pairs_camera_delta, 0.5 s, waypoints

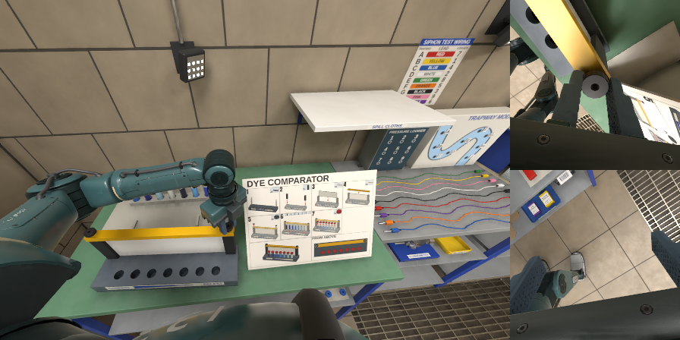R 400 449 359, 8 52 85, 96 19 -20, 110. L -75 155 519, -1 77 64, 66 -48 58, 25. Base. Head 15 40. Camera 1438, 0 -76 -64

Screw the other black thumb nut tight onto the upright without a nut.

R: position x=+0 y=+0 z=+0 rotation rx=-0.1 ry=-0.4 rz=-0.4 | L: position x=-1 y=+0 z=+0 rotation rx=-0.6 ry=+47.6 rz=+39.9 grip=-25 | base forward=+0 left=+0 turn_left=+0.0
